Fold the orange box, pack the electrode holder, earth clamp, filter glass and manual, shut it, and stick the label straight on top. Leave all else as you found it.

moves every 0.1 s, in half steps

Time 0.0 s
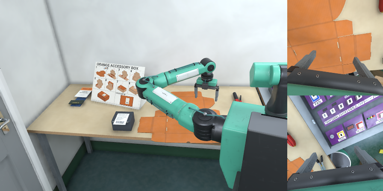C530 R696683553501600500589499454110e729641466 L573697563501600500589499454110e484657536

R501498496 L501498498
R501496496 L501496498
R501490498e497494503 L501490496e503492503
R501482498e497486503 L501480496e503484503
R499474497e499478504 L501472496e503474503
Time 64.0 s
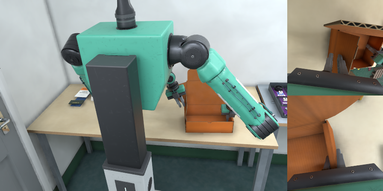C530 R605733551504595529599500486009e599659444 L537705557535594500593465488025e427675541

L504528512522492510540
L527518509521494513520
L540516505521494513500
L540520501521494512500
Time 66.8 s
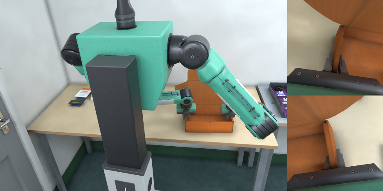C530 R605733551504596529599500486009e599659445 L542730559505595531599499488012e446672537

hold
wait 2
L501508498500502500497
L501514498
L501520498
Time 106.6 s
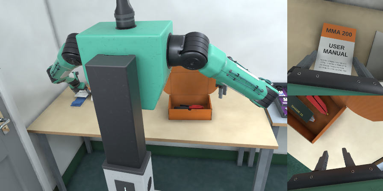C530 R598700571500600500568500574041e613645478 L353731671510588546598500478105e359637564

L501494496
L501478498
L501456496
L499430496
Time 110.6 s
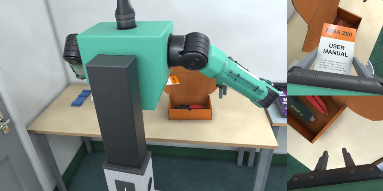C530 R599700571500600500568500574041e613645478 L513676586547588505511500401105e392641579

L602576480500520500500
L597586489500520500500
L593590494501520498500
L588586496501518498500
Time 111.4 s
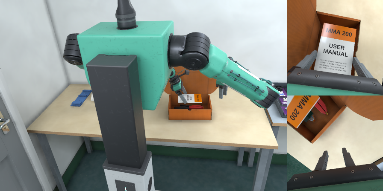C530 R599700570500600500568500574041e613645478 L547706583547588494487500401105e427651574

L502506501500502500500
hold
hold
hold
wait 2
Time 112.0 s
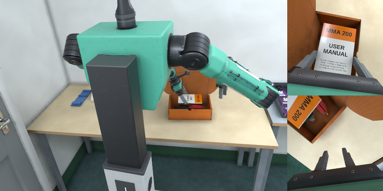C530 R599700570500600500568500574041e613645478 L547707583546588494486500401105e428651574

L494498500
hold
hold
hold
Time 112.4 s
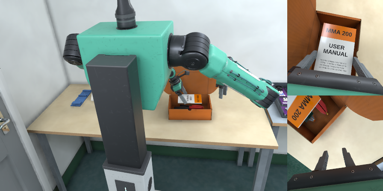C530 R599700570500600500568500574041e613645478 L546707583546588494486500401105e428651574

L498522499
L498546499
L497560497
L498558499
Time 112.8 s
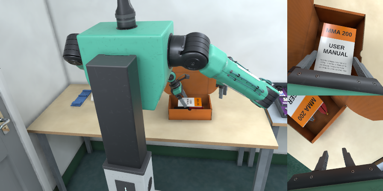C530 R599700570500600500568500574041e613645478 L547715583546588494486500401105e429653571

L498550499e513510487
L496540499e511506491
L498532499
L498528499
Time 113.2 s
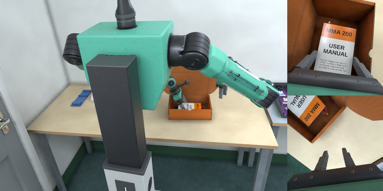C530 R599700570500600500568500574041e613645478 L547724583546588494486500401105e431656569

L497516497
hold
hold
L498498499
hold
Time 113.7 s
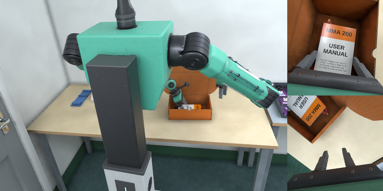C530 R599700570500600500568500574041e613645478 L547727583546588494487500401105e431656568

R497490501502496501500 L498498499500500500510
R500470513506486500500
R502444526511474498500
R504414539518458498500
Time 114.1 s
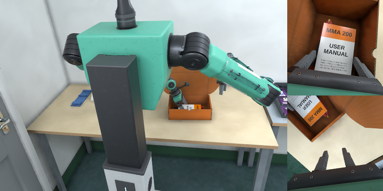C530 R599693574500600506557495582041e615643479 L547727583546588494487500401110e431656568

R502396549522446497500 L498492499
R502396558526440498500 L498472499
R500406563524444498500 L496446499
R499416571520458498500 L494420498
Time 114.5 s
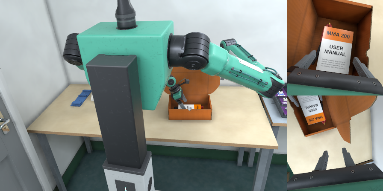C530 R600674585497598521524481595041e619636483 L546722583546588494487500401110e430655570

R496434575511476499500 L484408499
R495460566504490499500 L453408501501500498500
R494480549 L420414500e414474530
R494492523 L394424502501500498500e394472525
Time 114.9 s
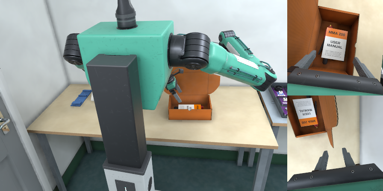C530 R600665600495597525513476596041e616634495 L535701584547588495487501401110e418650576

L382430500501500498500e384472518
L380434497501500498500
L382436500503500499500
L382436504
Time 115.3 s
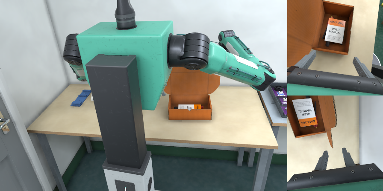C530 R600665600495597525513476596041e616634496 L511687584548588497487503401110e394644578

L387436516501500498500
R498498499 L404438548503502497500
L434444577506502496500
L480462601506500494500
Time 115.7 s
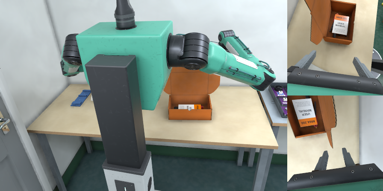C530 R599665600495597525513476596041e616634496 L494676593550587498487506401110e375634577

L517478605507500492500
L531492584
L524496555505500497500
L511498525
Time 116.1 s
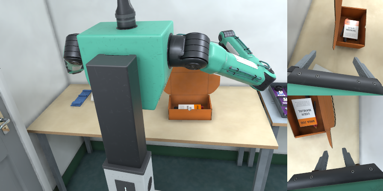C530 R600665600495597525513476596041e616634496 L499674612553585501487510401110e380632581

hold
hold
hold
hold
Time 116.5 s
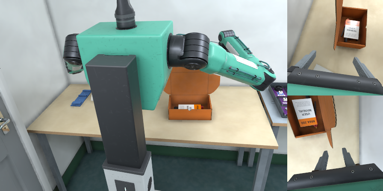C530 R599665600495597525513476596041e616634496 L499674612554584502487511401110e380632581

hold
L501500498
hold
hold
hold
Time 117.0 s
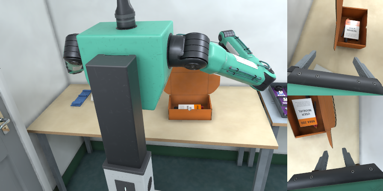C530 R600665600495597525513476596041e616634496 L499674612553584502487511401110e381632581

R500498500 L498498499 B499500500
R501498504 L499498504 B497500500
R499498508 L501498509 B495500500
R501496511 L502498511 B493500500
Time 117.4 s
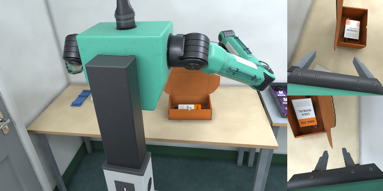C530 R599665600495597525513476596041e616634496 L499674612553584502487510401110e381632580

R503496516 L503498516 B491500500
R506498519 L504498520 B488500500
R505498523 L505496523 B486499500
R506496525 L507496523 B485499500
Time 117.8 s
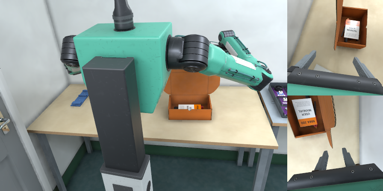C530 R599665600495597525513476596041e613633495 L499674612554584502487510401110e382632577

R506496527 L508498526 B485499500
R507500528 L507500530e521492512 B485500500
R507498530 L506498532 B484500500
R507498530 L504498531 B484500500
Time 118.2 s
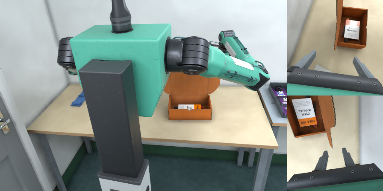C530 R600665600495597525513476596041e609632495 L499674613554584502487510401110e384631573

R506496525502500501500 L504498525 B485500500
R505496523 L507498523 B486500500
R506498521 L507498523 B487499500
R504498520 L504498520 B488499500
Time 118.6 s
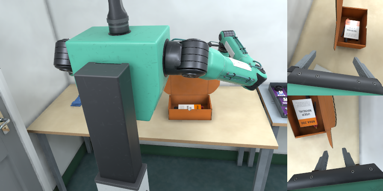C530 R600665600494597525513476596041e605631494 L499674612554584502487510401110e386630568

R503498516 L503498516 B491500500
R502498511 L502498511 B493500500
R499496508 L499498508 B495500500
R499498504 L499498504
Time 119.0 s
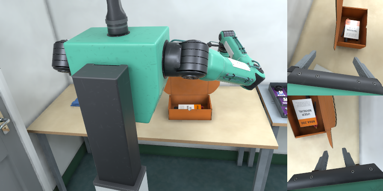C530 R599665600494597525513476596041e603630494 L499674612554584502487510401110e387630566

hold
hold
R498508499489500501509 L516514501489500502460
R497518501476500502500 L533530503478500503460
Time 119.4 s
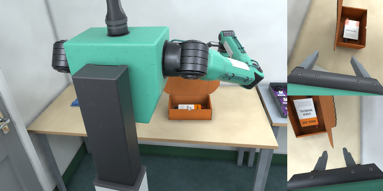C530 R599666600494598520513481597050e602630495 L501676612553585497487505401085e389630566

R496530505466500506500 L542544502482500502460
R496538505465500505500 L539552498493500502476
R494546500476500502500 L532550494498500499500
R491552497 L524540491
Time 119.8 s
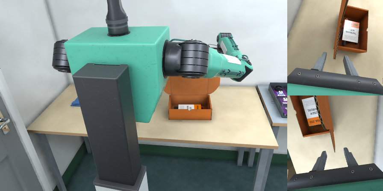C530 R599674601491600501513500599050e595626507 L509686613552585492487498401050e400634566

R493554496 L513520494
R495546496
R497526497 L498500499
hold
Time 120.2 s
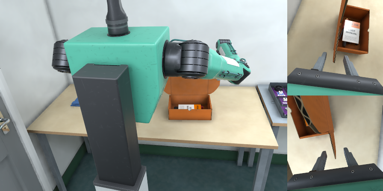C530 R598684601491600500513501599050e592629507 L511689612552585492487499401050e403635565

hold
hold
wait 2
R496496499 L497496497
hold
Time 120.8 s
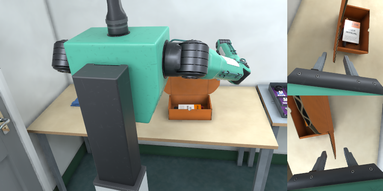C530 R598684601491600500513501599050e592629507 L511689612552585492487499401050e402635565

L497496497
R497496497
hold
hold
R497498495500500500460 L499498497502500501460
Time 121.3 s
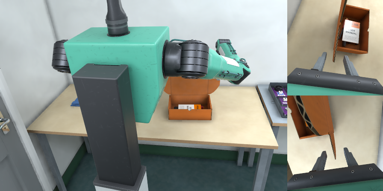C530 R598683601491600500513501599050e592629507 L510688612552585492487499401050e402635565

R497498495502500501460 L499498497502500501460
R497498495503500499460 L499498497503500499462
hold
R499498497500500500500 L499498496
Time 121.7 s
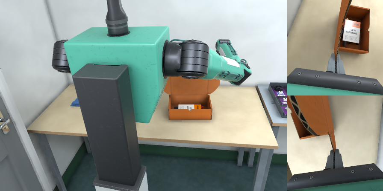C530 R598683601491600502513500599002e593630506 L510688612552585493487500401002e402635565

hold
R499498496500506500500 L500498494500494500500
R497498490500514500500 L499498489500486500500
R495498484502528501500 L498498480503474499500
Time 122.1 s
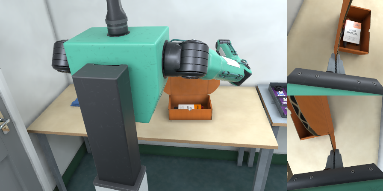C530 R598683600491600502516500599002e593630505 L510688611552585495490500400002e401636565

R492498474504540499500 L499498472505462497500
R486498466504556499500 L502500463505446497500
R482500460504570501500 L509500455505432497500
R474500459506576502500 L514500452508426494500
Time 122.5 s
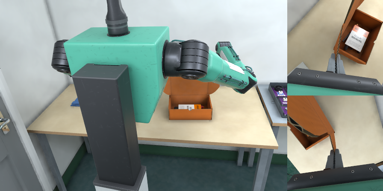C530 R596684594493599509553496585002e597637495 L510689605550584518530503404002e395641561

R469502460508578503500 L521502452509426492500
R464504462508576503500 L527502457509426492500
R462506468507576504500 L532502460511426491500e572558457
R458506473510574508500 L534504463512428489500e583554454
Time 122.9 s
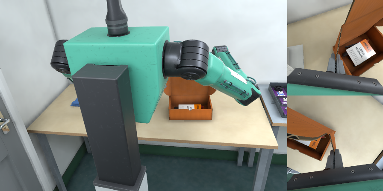C530 R590685586498598518590494543002e597646484 L515690596535581548576505435002e403653552

R456508474513570506500 L535506465515430488500e589550450
R457512477516566508500 L536508470517436487500e592542447
R459514478518560508500 L534510474518442485500e587534449
R465516480520546509500 L527512475520456486500e568524455
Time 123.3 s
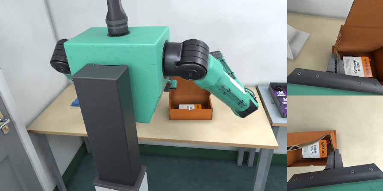C530 R582687582504595530600498494002e592656475 L521692590513572568598502480002e421662541

R471520480523530506500 L518514477523470489500
R478524478527516503500 L510518476527484490500
R483528475528506499500 L504522476530496493500
R486532474531500496500 L501524477531502496500
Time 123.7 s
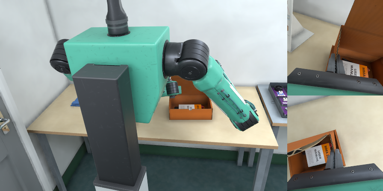C530 R579691577507587548597504478002e588663461 L523697586505556583600496496002e427667534

R487534475531498496500 L501526477531504496500
R489536475530496493500 L501528479532504498500e500508487
R493536478529494491500 L500528481532506500500
R494536481527492490500 L499528485529510501500
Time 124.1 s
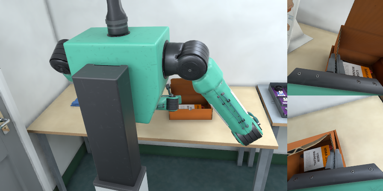C530 R579698573510573568598505480002e585667443 L523703583507535594600495494002e426669530

R495534484525490489500 L498526487527510503500
R494530487520492490500 L499522489522508503500
R493524489513494492500 L501516492518508504500
R492516493506496494500 L502508494509506503500
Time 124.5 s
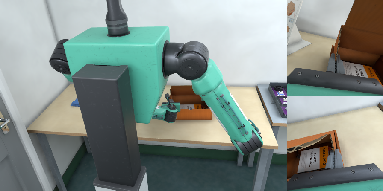C530 R579704570511560580599503484002e581669434 L522708581510518598599498490002e426670528

L501502496
hold
hold
R492504499496498499540
R492504499496498499540
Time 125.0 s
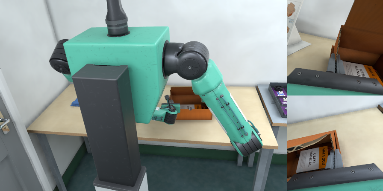C530 R579704570511558580599503484003e581669433 L522708581511516598599498489002e427670528

R492504499497498497540
R496498499499498497540
R499498497498498499537
hold
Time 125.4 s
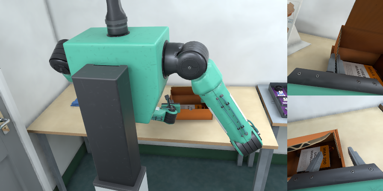C530 R578705570511559580599502485080e581669433 L522708581511516598599498489002e427670528

hold
hold
R495490490
R494478473
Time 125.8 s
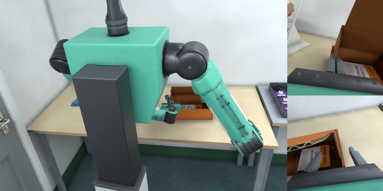C530 R578704569510560579599502486080e581669433 L522708581511517598599498489002e427670528

R503470461498494493500
R517466463494480481500
R536470474488462466500
R558474486483448452500
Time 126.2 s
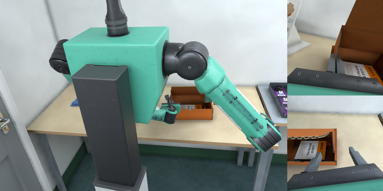C530 R583698562507563577599484505080e594659428 L522708581512517598599498489002e427670528

R566472493478438442500
R559464501476434441500
R542450514476434441500
R522438529476434439500
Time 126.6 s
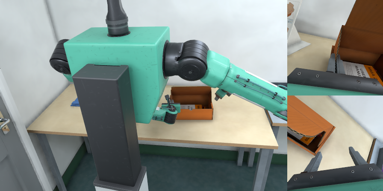C530 R594690564502574568570451552080e616634437 L522708581512517598599498489002e426670528

R504430537476434439500
R495428540476434441500
R474432538474444451500
R449438533473460468500
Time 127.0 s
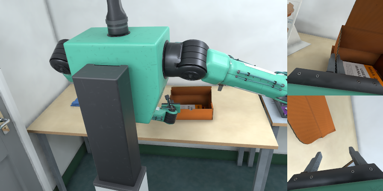C530 R593678571506582557524444579080e620625452 L522708581512516598599499488002e426670528

R421446526474478485500
R402454520473490497500
R392468514478498501500
R388486513484500503500
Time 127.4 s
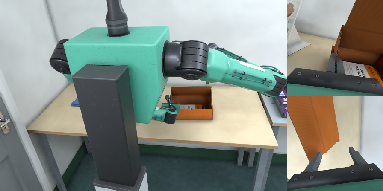C530 R571668576505591540512459591080e615628471 L522708581512516598599499488002e426670528

R401498511489500501500
R423506508496500501500
R451514496
R475522479
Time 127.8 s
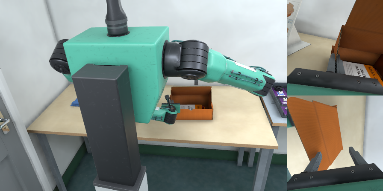C530 R558670577505593537512462592080e609632481 L522708581512516598599499488002e427670528

R491532471497500501500
R496544473494500500500
R496554480489500501500
R498566487485500501500
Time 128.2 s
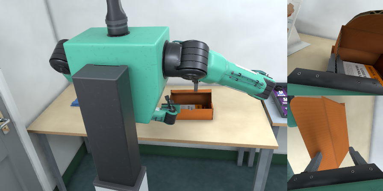C530 R557679572504595532512468594080e608635478 L522709581512515598599499488002e427670528

R499570496480500502500
R499572502476500502500
R501566511473500504500
R501558522469500504500
